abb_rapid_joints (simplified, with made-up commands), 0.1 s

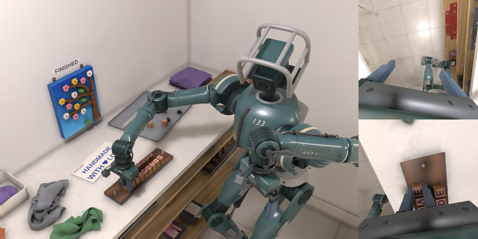R joints 85 27 -93 66 -92 83 15, 577 -178 839, 0 0 -100, 42 -91 0, 21. L joints -9 129 32 98 131 -100 26, 369 348 1164, 0 0 -100, 0 -100 0, 110. Torso joints 335. Base. Camera 866 832 1927, -38 -71 -59, -88 48 -1
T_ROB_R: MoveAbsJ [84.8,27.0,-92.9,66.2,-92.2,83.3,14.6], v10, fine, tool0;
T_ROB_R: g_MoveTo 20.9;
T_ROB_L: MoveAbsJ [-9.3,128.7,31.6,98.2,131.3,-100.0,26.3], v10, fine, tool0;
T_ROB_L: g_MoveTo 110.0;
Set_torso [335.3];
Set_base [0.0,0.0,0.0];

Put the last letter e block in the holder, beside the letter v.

T_ROB_R: MoveAbsJ [84.8,27.0,-92.9,66.3,-92.3,83.3,15.1], v10, fine, tool0;
T_ROB_R: g_MoveTo 32.9;
Set_base [-0.2,0.0,0.0];
